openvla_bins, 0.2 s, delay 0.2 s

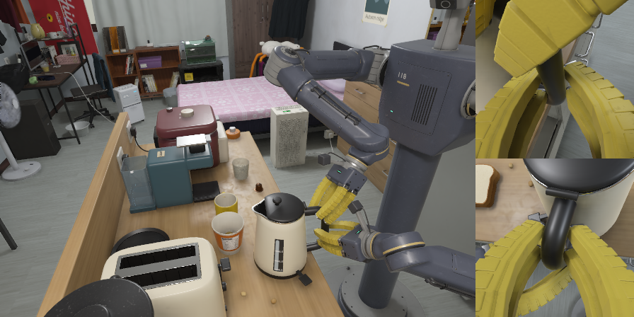R 220 154 806, -55 83 10, -20 -25 95, 22. L 245 212 848, -49 4 87, 81 -34 47, 18. Camera 723, -5 -85 -52

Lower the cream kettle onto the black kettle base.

128 125 126 128 128 128 1 125 125 126 128 128 128 0
